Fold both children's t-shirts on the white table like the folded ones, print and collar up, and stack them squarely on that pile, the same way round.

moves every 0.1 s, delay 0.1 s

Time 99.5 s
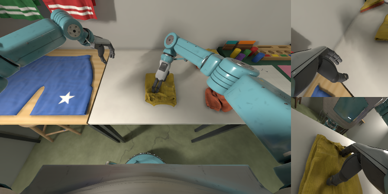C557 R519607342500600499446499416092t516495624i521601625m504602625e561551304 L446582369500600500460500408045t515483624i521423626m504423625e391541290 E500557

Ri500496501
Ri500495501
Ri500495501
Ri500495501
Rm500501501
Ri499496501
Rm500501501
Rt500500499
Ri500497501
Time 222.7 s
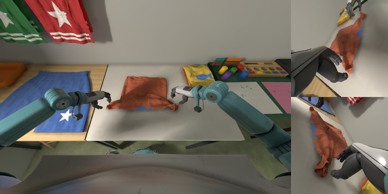C557 R545623329495600506433492574041t515519624i521574625m504575625e611582255 L437622320506600506434509426040t515481624i521425625m504426625e374572243 E500557

hold
hold
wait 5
R495489504499504500500 L507489506499496501500
R489479507498509499500 L514479512497491502500
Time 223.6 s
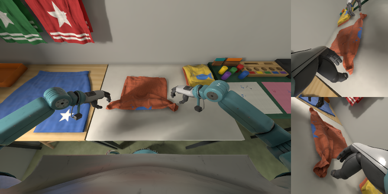C557 R545622329495600505433493574041t515519624i521574625m504575625e611582255 L438622320505600506434508425040t515481624i521425625m504426625e373572244 E500557

R484481511497512498500 L519481517497488502500
R479489513497514498500 L523490519497485502500
R473495514498517499500 L526496520498483502500
R469499514499518499500 L529499521499483501500
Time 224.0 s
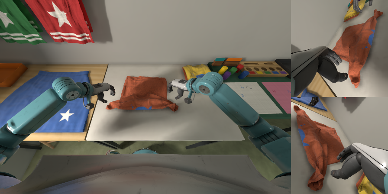C557 R537615334498600502448497586041t515519624i521574625m504575625e604586263 L446615328502600502450503414040t515481624i521425625m504426625e382580253 E500557

R466501514499517499500 L529500520499483501500
R465501514499516499500 L529501519499484501500
R467501513499513500500 L526502517499486500500
R472501510500511500500 L521502513499489500500
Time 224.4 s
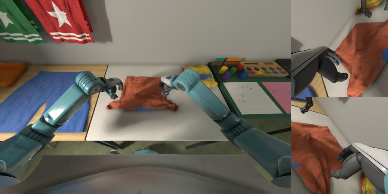C557 R522615339499600500471499596041t515519624i521574625m504575625e586592272 L459615336500600500472500404040t515481624i521425625m504426625e398590265 E500557

R483501505 L512501507500494500500
R494500502500502500500
hold
hold
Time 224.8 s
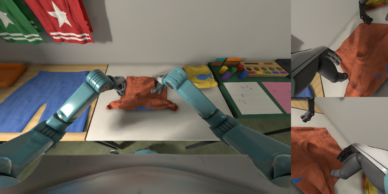C557 R517616342499600500479500598041t515519624i521574625m504575625e576593276 L463616339500600500480500402040t515481624i521425625m504426625e406592269 E500557

hold
hold
R501501500
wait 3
R500502500500502500500 L500502499499497501500
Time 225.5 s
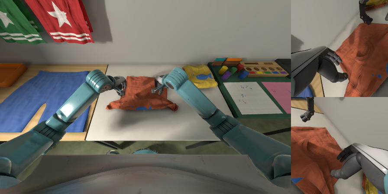C557 R517616342499600500479500598041t515519624i521574625m504575625e576593275 L463616339500600500480500402040t515481624i521425625m504426625e406592269 E500557

R500505499499505500500 L499505497499495501500
R501508499498507499500 L499508496498493500500
R501511499498508499500 L498511495498492500500
R502515499498509499500 L498515496498491500500
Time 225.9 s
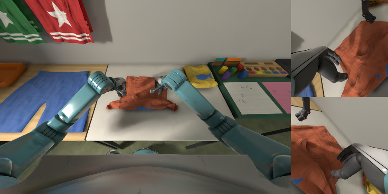C557 R517618341500600499485501599041t515519624i521574625m504575625e575594275 L462618338500600498486498401040t515481624i521425625m504426625e407593268 E500557

R502518498498509500500 L498518496498491501500
R501519498498509500500 L499519497498491501500
R501520499498508500500 L499520497498492500500
R501520499498507500500 L499520498498493500500
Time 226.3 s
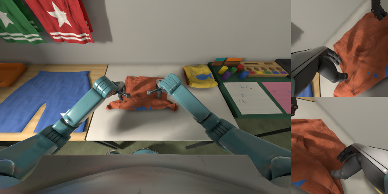C557 R518625340500600495498505600041t515519624i521574625m504575625e572596272 L462625336500600495499495400040t515481624i521425625m504426625e410596265 E500557

R501518499499506500500 L499518499498494500500
R500511499 L500511500
L500504500
R500500500
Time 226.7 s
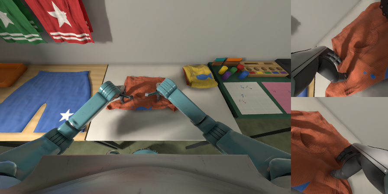C557 R518632340499600494506506600041t515519624i521574625m504575625e570598270 L461632335500600493508493401040t515481624i521425625m504426625e413598263 E500557

hold
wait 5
R500500499t500504500i500496500m500496500 L500500499t500496500i500503500m500504500
R500500498t500505500i500495500m500495500 L500500498t500495500i500504500m500505500
R500501497 L500500497m500505500
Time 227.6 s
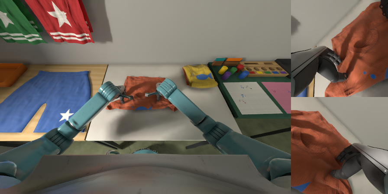C557 R518632340499600494506506600039t516520624i521574625m504574625e570598270 L461632335500600493508493401039t515480624i521426625m504426625e412598263 E500557

R500501497t500504500i500495500m500495500 L500500497t500496500i500504500m500505500
R500500497t500504500i500495500m500495500 L500500497i500504500m500505500
R500500497m500495500 L500500497t500497500m500505500
Rt499504500i500495500m500495500 L500500497t499497500i500504500m500505500
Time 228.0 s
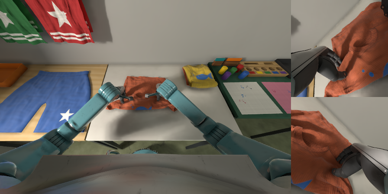C557 R518632339499600494506506600027t516525624i521567625m504568625e570599269 L461632334500600493508493401028t516475624i521431625m504433625e412598262 E500557

R499500498t499504500i500495500m500495500 Lt499497500m500505500
R499500497t500504500i500495500m500495500 L500501498t500497500i500504500m500505500
R500500497t500504500i500495500m500495500 L501501497t500496500i500504500m500505500
R500500497t500504500i500495500m500495500 L501500497t500496500m500505500
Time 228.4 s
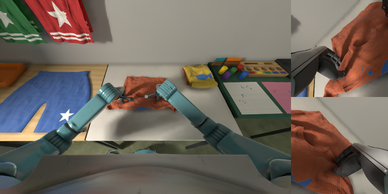C557 R518632338499600494506506600017t515529624i521562625m504562625e570599269 L461632333500600493508493401020t515472624i521435625m504439625e412598262 E500557

R500500497t500505500i500495500m500495500 L500500497t500496500i500504500m500505500
R500501497t500505500i500495500m500495500 L500500497t500496500i500504500m500505499
R500501498t500505500i500494500m500495500 Lt500496500i500504500m500505499
Rt500505500i500494500m500495500 L501500499t500496500i500504500m500505500
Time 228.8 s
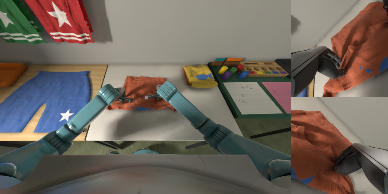C557 R518632336499600494506506600006t515534624i521556626m504556625e571599268 L461632332500600493508493401010t515467624i521440625m504445625e412598261 E500557

Rt500505500i500494499m500495500 Lt500496500i500504500m500504500
Rt500505500i500494498m500494500 Lt500496500i500504500m500504500
Rt500506500 Lt500496500i500504500m500505500
Rt500507499i500497499 Lt500495500i500505500
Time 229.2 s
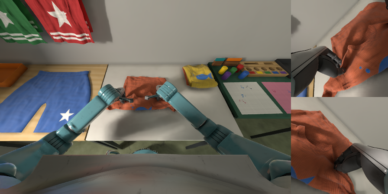C557 R518632336499600494506506600000t515539625i521550625m504550626e571599268 L462632331500600493508493401001t515463624i521444625m504450625e412599261 E500557

Rt500507499 Lt500494500i500505500
Rt501508497m501497498 Lt500496499i500506499
Rt502520492i498488495m501493496 Lt500497499i500507498
Rt504531484i497480490m501489493 Lt501483494i499510496m500506496
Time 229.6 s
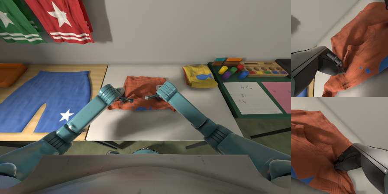C557 R518632336499600494506506600000t515542625i522551626m504548626e571599268 L462632331500600493508493401000t515464626i521447626m504451627e412599261 E500557

Rt505533482i497477488m501488493 Lt503470488i498517492m501510494
Lt505461481i498522488m501513492
hold
Li496521489
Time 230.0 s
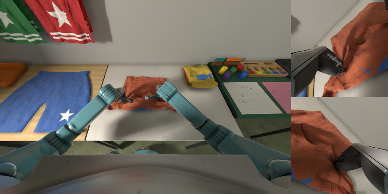C557 R518632336499600494506506600000t515546623i522550626m505546625e571599268 L462632331500600493508493401000t516463625i522450625m507451626e412599261 E500557

Lm500514492
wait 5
R500499500 L499499500
R500494500 L499494500
R500488501 L500489501
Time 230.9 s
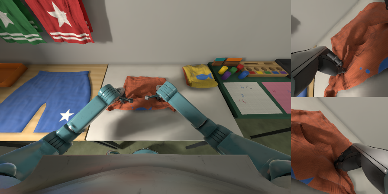C557 R518632336499600494506506600000t514546623i522550626m505545625e571599268 L462632331500600493508493401000t515462625i522449625m504452626e412599261 E500557

R500485501 L500486502
R500485501 L500485502
R500486501 L500485502
R500486501e500495509 L500486502
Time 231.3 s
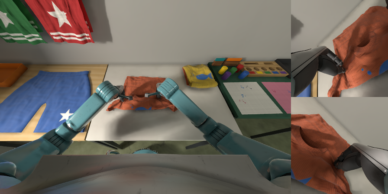C557 R518627336499600494506506600000t514546623i522550626m505545624e570598270 L461627332500600493508493401000t516462625i522449625m504452626e412598263 E500557

R500486501t501504499i499495498m500503500 L500485502
R500486501t501503499i499496499 L500486502
R499491500499500500500t500502499i500497499m499503500 L500492501
R500497500t500504498
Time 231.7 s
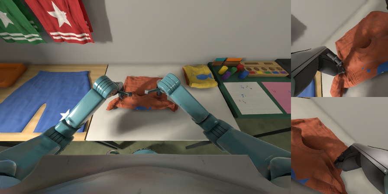C557 R518620337499600494506506600000t515544624i522552626m504548625e570597272 L461620333500600493508493401000t516462625i522449625m504452626e412597265 E500557

Rt500501499i500497499m499501501
Rt500500499i499498499 L500500500
Ri499498499
Rt500502499m500501500
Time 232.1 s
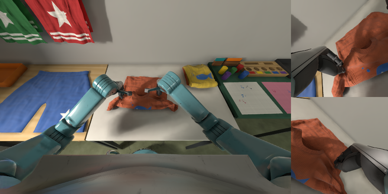C557 R518620337499600493506507600000t515543624i522552626m503549625e570596273 L462620333500600493508493401000t516462625i522449625m504452626e412596266 E500557

Ri500498499m500500499
hold
hold
Rm501499500
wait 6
L501498500
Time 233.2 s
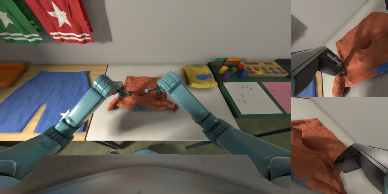C557 R518620337500600493506507600000t514543623i522552626m504550625e570596273 L462620333500600493508493401000t516462625i522449625m504452626e412596266 E500557

R501500501t500496500i500504501m500505500 L502495501501501500500
R501499501t500483501i501515502m500517501 L503494501
R502499502t500475501i502523501m500523502 L503493501501501500500
R502499502t500476500i499522499m500522500 L503492501501502500500
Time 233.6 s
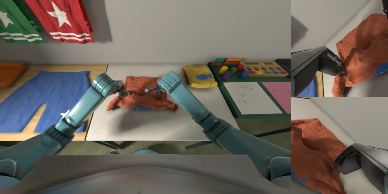C557 R518619337500600493506507600010t514534624i523560627m504559626e570596273 L462618333500600494507494400000t516462625i522449625m504452626e413596267 E500557

R502499502t500486500 L503492502e499496506
R501499501 L503492502501502500500
R501499501 L503491502
R502499502m500501500 L503491501500502500500
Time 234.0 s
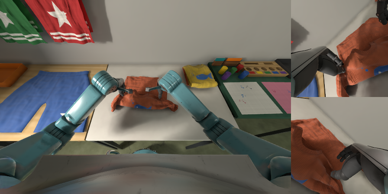C557 R519619338500600493506507600046t514516624i522578626m504576625e570596274 L464614334500600495504495400000t516462625i522449625m504452626e413595269 E500557

R502499502t501501500 L504491502501502500500
R502499502i500499500 L504492502
L503493501501501500500
R501499501 L502494501
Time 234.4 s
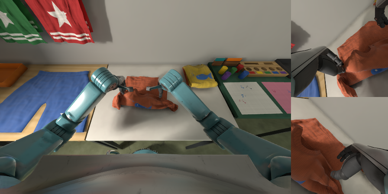C557 R520619339500600493506507600046t515516624i521578625m504577625e571596274 L465611335500600496502496400000t516462625i522449625m504452626e414594271 E500557

R501499501 L502495501500501500500
hold
hold
hold
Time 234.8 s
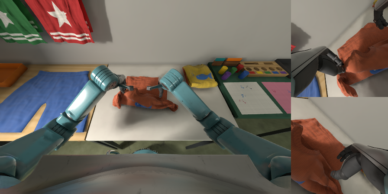C557 R520618339500600493506507600046t515516624i521577625m504577625e571596274 L466609335500600496501496400000t516462625i522449625m504452626e415593272 E500557

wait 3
R497506498500501500500
R494511497499502500500
R493516496498502500500
R494518497498502500500
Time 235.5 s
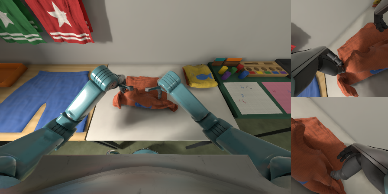C557 R518622338499600492508508599046t515516624i521577625m504577625e570596273 L466609335500600496501496400000t516462625i522449625m504452626e415594272 E500557

R495520497
R497520498499501500500
R498518499
R499515499
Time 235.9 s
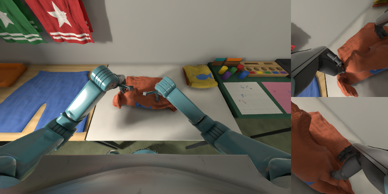C557 R517630337499599490510510599046t515516624i521577625m504577625e568598271 L466609335500600496501496400000t516462625i522449625m504452626e415594272 E500557

R500509499
hold
R500500500
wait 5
R500499500
hold
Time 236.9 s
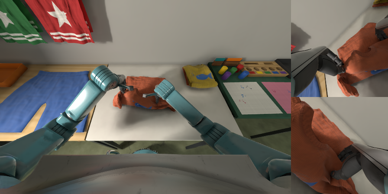C557 R516633337499599490510510599046t515516624i521577625m504577625e568599269 L466609335500600496501496400000t516462625i522449625m504452626e415594272 E500557

hold
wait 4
Rt500504500i500495500m500495500
R499501499t500505500
R499501498i500495500m500495500
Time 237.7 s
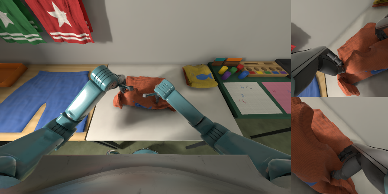C557 R516633337499599490510510599042t515518624i521575626m504575625e568599270 L466609335500600496501496400000t516462625i522449625m504452626e415594272 E500557

R500500498t500504500i500495500m500495500
R500500498t500504500i500495500m500495500
Rt500504500i500495500m500495500
R500500498t500504500i500494500m500495500
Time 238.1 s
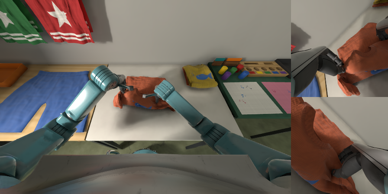C557 R516633336499599490510510599031t515523624i521569626m504569625e568599269 L466609335500600496501496400000t516462625i522449625m504452626e415594272 E500557

R500500498t500504500i500494500m500495500
R500501498t500504500i500494500m500495500
R500501498t500505500i500494500m500495500
Rt500505500i500494500m500495500
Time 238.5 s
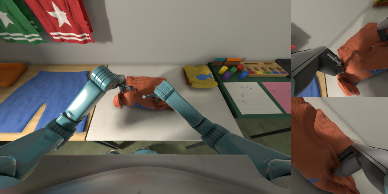C557 R516633335499599490510510599020t516527625i521562626m504563626e568599269 L466609335500600496501496400000t516462625i522449625m504452626e415594272 E500557

R500500498t500505500i500494500m500494500
R500500498t500505500i500494500m500494500
R500501498t499505500i500493500m500494500
R500501498t499505500i500493500m500494500
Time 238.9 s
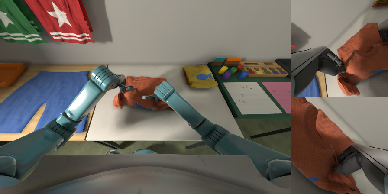C557 R516633334499599490510510599008t516533625i522555626m504556626e568600268 L466609335500600496501496400000t516462625i522449625m504452626e415594272 E500557

Rt500506499i500492498m500494499
R500500499t500507499m500494499
Rm500494499
Rt501514496i498491497m500495498
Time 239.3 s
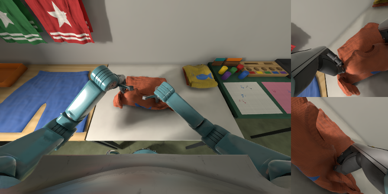C557 R516633334499599490510510599001t515535625i522551626m504551626e568600268 L466609335500600496501496400000t516462625i522449625m504452626e415594272 E500557

Rt503527489i497482492m501491494
Rt504537482i496475487m501487492
hold
hold
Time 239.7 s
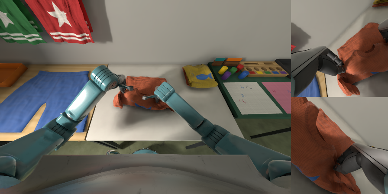C557 R516633334499599490510510599000t515536625i521550626m506551626e568600268 L466609335500600496501496400000t516462625i522449625m504452626e415594272 E500557

hold
hold
R500495501
R500489501
R500487502
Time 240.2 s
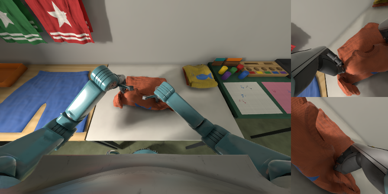C557 R516633334499599490510510599000t515536625i521550626m508551626e568600268 L466609335500600496501496400000t516462625i522449625m504452626e415594272 E500557

R500487502
R500486502
R500487502e502496508
R500487502e503494509
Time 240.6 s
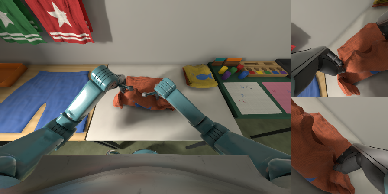C557 R516627335499599490510510599000t515536625i521550626m508551626e568599270 L466609335500600496501496400000t516462625i522449625m504452626e415594272 E500557

R500488501e504494509
R500492501
L500500500
hold
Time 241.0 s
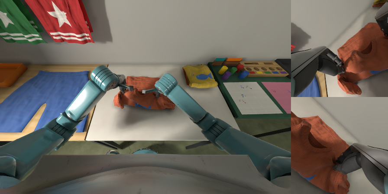C557 R516622335499600490510510599000t515536625i521550626m508551626e569596274 L466609335500600496501496400000t516462625i522449625m504452626e415594272 E500557

hold
hold
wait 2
R500494500501499500500 L499498500501501500500
R501487500502498500500 L498496500
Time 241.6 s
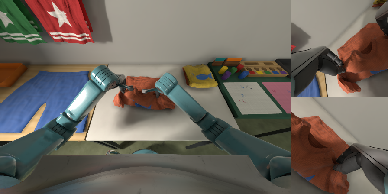C557 R516622335499599490510510599000t515536625i521550626m508551626e569596274 L466609335500600497501497400000t516462625i522449625m504452626e415593272 E500557

R502482501503497500500 L497494501501502499500
R503480501503496500500 L497493502501502499500
R503478502503496500500 L497492503501502500500
R503476503504496500500 L497490504502502500500
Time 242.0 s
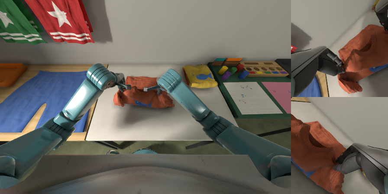C557 R517614336500600494505506600000t516536625i521550626m508551626e570595275 L465606335501600498498498400000t516462625i522449625m504452626e413593272 E500557

R503475504504496500500 L498488504502502500500
R504474504504495500500 L499486505502503500500
R503473506504495500500 L499484507503503500500
R503473507504495500500 L499482508504503499500
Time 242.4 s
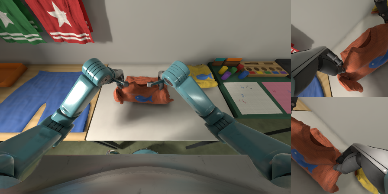C557 R518603338500600501498499600000t516536625i521550626m508551626e572592278 L464601338500600501494501400000t516462625i522449625m504452626e412591275 E500557

R503474507504495500500 L500481509504504499500
R504475508505495501500e508489511 L500480510504504500500
R504476510504495501500e508488511 L501479512504503500500
R504477510504495500500 L501478513504503500500
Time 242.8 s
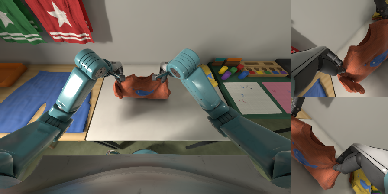C557 R520592341499600507491493599000t516536625i521550626m508551626e574588283 L464592342501600507489507401000t516462625i522449625m504452626e412588278 E500557

R503479510504495500500 L501479513504503499500
R502481509503496501500 L501480512503503499500
R502484509503496501500 L501482511503503500500
R502487508503497500500 L501484509503503500500
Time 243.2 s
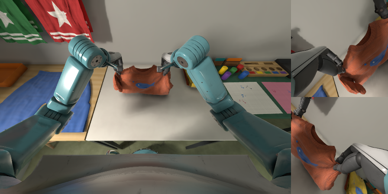C557 R521583346497599512484488598000t516536625i521550626m508551626e575584287 L464583348503599512485513402000t516462625i522449625m504452626e413584283 E500557

R502492505 L501491505
L501497502
hold
L500500500
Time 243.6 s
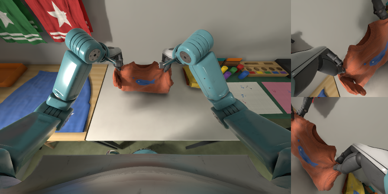C557 R521580348497599514483486597000t516536625i521550626m508551626e576582288 L465580350503599514483515403000t516462625i522449625m504452626e413582286 E500557

hold
hold
hold
hold
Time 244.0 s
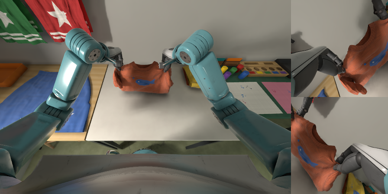C557 R521580348497599514483486597000t516536625i521550626m508551626e576582288 L465580350503599514483515403000t516462625i522449625m504452626e413582286 E500557

hold
hold
hold
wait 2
R500501498500498500500 L500501499500504500500
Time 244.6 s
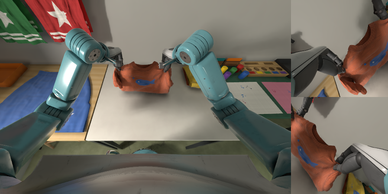C557 R521580348497599514483486597000t516536625i521550626m508551626e576582288 L465580350503599514483515403000t516462625i522449625m504452626e413582286 E500557

R500503497500497500500 L500503497500508500500
R500504496500496500500 L499504496500511500500
R499504496500496500500 L499505495500512500500
R500505495500496500500 L500505495500514500500
